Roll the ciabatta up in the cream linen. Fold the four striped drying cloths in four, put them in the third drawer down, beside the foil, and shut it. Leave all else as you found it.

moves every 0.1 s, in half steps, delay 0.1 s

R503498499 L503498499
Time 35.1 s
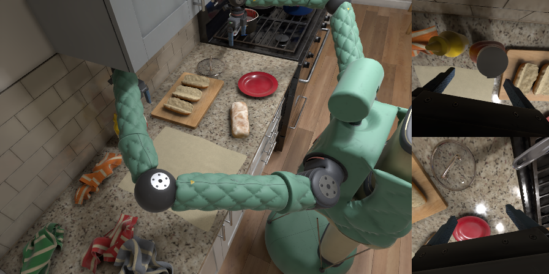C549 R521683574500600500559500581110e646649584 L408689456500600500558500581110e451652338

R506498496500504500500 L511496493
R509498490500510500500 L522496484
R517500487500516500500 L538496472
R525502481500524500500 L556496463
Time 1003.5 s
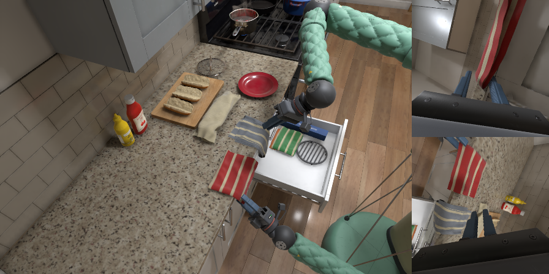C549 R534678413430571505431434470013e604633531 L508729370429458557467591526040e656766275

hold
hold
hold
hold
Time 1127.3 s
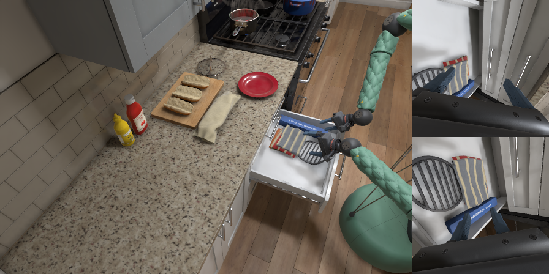C549 R641791509436567538443426535045e724682578 L603772464437553557466415541110e686723318

R527490460e497512491 L475444448500498500500
R529494461500498500500e502514488 L473446447500496500500
R532494458499498502500e502516486 L472446445499496502500
R533494456501498503500e501520484 L473450445500496500500
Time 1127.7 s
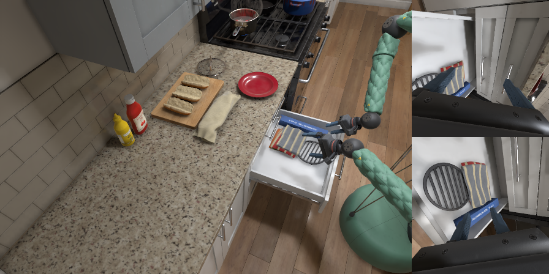C549 R647790500435567537443425534045e724685576 L597760453436553555465416540110e680717307

R534494452e500522481 L472450445500494500500
R532494453501498503500e498522480 L470450444500494500500
R534496454e498522479 L470450444500494500500
R534496454501498503500 L470450444499494502500
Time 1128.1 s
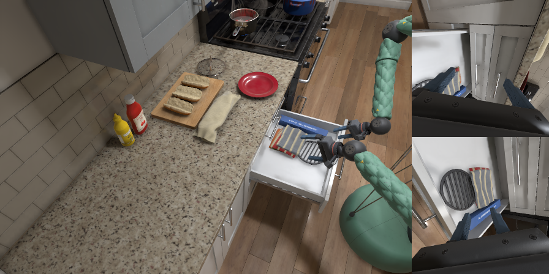C549 R654789489434565537443424532045e725690572 L590749440434553552463416539110e675709296

R533496456 L473450445499494502500
R534498454501498503500 L472450443500494500500e476460457
R531498455 L472446445500494500500e470454457
R532504460501498503500 L471446447499494502500e472454457
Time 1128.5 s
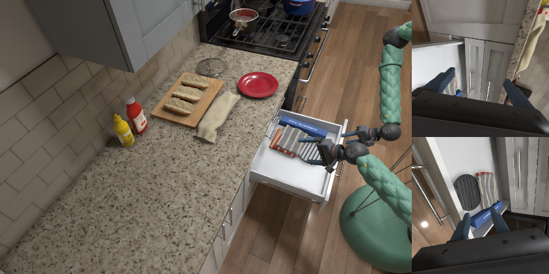C549 R661789479432564537444423531045e725695567 L583739428431553549461416537110e671700286

R532508460501498503500 L472444445499494502500
R532516458503500505500e498530466 L470440442500494500500
R535522457503500505500e498530461 L470440442500496500500
R531526462503498505500 L473442445500496500500
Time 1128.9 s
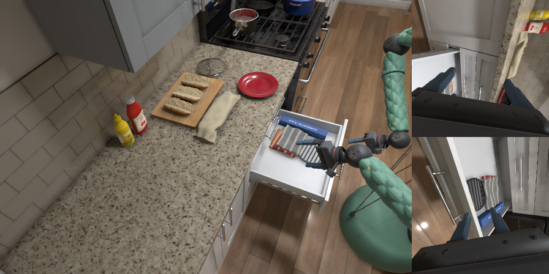C549 R668792470430561537446421529045e726702559 L576726415429553547460416536110e666687275

R526530464 L475446448500494500500
R521534469501500503500 L475450452499494502500e481452467
R515540473503498505500 L478454457499494502500e480452471
R508548482503498509500 L482460465500494500500e485458476
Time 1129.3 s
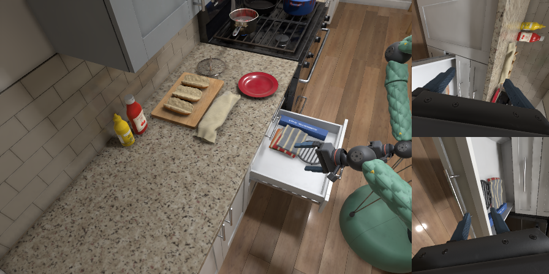C549 R672800463428558537448419527045e727708551 L571716404427553544459416534110e663675267

R503554484505500512500 L484468470500496500500e489466482
R502564486506500513500 L488472473500496500500e492472485
R502568488506498513500 L490476478499496502500e492476487
R500554494505498510500 L494484486e494486494
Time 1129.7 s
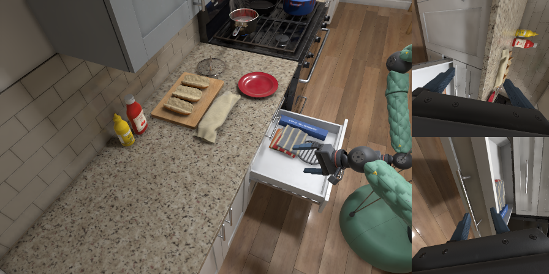C549 R672816459422549539457413522045e728715540 L567710398426553541458416533110e661668263

R499540496 L497488491500498500500e497494497
R500518500501500503500 Le496498501
hold
hold
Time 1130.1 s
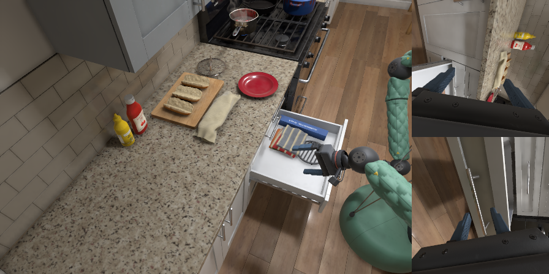C549 R672820459421547540458412521045e728718536 L566709397426553541457416533110e661667262

R502498501
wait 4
L504496501
R503498503
L504496501
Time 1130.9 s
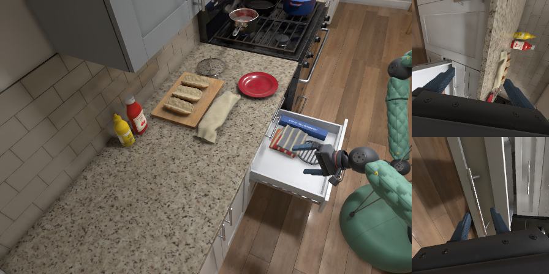C549 R672820459421547540458412521045e728718536 L567709397426553541457416533110e661667262

hold
hold
R500502500
R497506501
R497506501
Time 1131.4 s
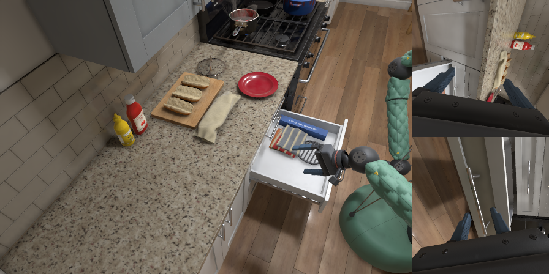C549 R672820459421547540458412521045e728718536 L567709397426553541457416533110e661667262

R497506501
R496508501
R495508503
R497506503
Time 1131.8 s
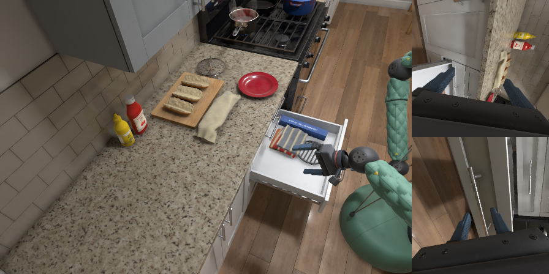C549 R670822460421547540458412521045e728718535 L567709397426553541457416533110e661667262

R496506505
R494506504
R492506504
R493506502e490498493
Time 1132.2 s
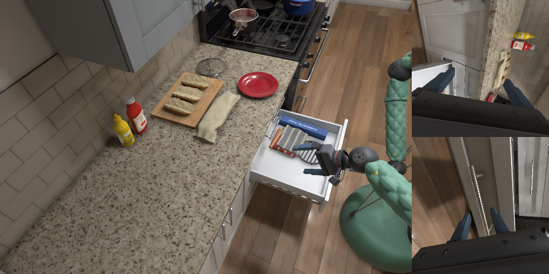C549 R669824461421547540458412521045e727718534 L567709397426553541457416533110e661667262

R492506504e490498493
R492504504e493500496
R494504504e495500496
R492502504e493500496 L504496501
